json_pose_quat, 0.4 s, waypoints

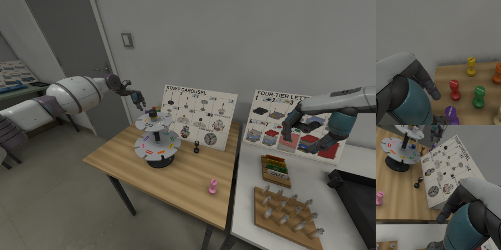R 621 -160 259, 0 0 -100, 52 86 1, 23, tips 21 28 154, 23 88 155, 8 54 92. L 868 630 103, 11 -32 -94, -94 -33 0, 19, tips 21 -30 153, 23 -86 155, 9 -54 92. Base. Head 22 35. Camera 256 34 498, 76 31 -57, 38 -92 0
{"right": {"position": [0.621, -0.160, 0.259], "rotation": [0.002, 0.269, 0.963, 0.002], "gripper": 0.023, "thumb": [0.021, 0.028, 0.154], "index": [0.023, 0.088, 0.155], "middle": [0.008, 0.054, 0.092]}, "left": {"position": [0.868, 0.630, 0.103], "rotation": [0.101, 0.803, -0.570, 0.142], "gripper": 0.019, "thumb": [0.021, -0.030, 0.153], "index": [0.023, -0.086, 0.155], "middle": [0.009, -0.054, 0.092]}, "base": [0.000, 0.000, 0.000], "head": [0.392, 0.609]}

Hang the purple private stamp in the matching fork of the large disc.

{"right": {"thumb": [0.021, 0.028, 0.153], "index": [0.023, 0.088, 0.154], "middle": [0.008, 0.054, 0.093]}, "left": {"position": [0.874, 0.615, 0.075], "rotation": [0.101, 0.803, -0.569, 0.142], "gripper": 0.016, "thumb": [0.021, -0.033, 0.153], "index": [0.023, -0.082, 0.155], "middle": [0.008, -0.054, 0.092]}}
